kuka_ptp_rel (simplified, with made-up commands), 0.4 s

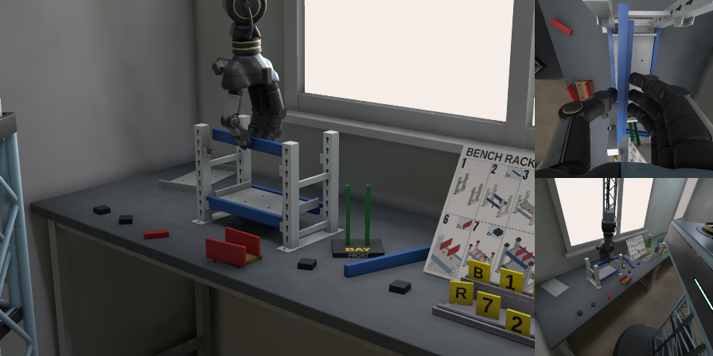R joints 42 61 -4 108 27 9 -33, 486 -427 208, 5 -3 -100, 79 -61 6, 14, tips 0 -20 175, 30 16 178, 0 17 178, -30 17 178. Torso joints 783. Camera -1200 -755 604, 95 17 -27, 17 -99 -1

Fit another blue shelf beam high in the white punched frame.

PTP_REL {A1 1.01, A2 -0.59, A3 0.76, A4 1.21, A5 -1.14, A6 -0.87, A7 -1.54}
GRIP(0.0)
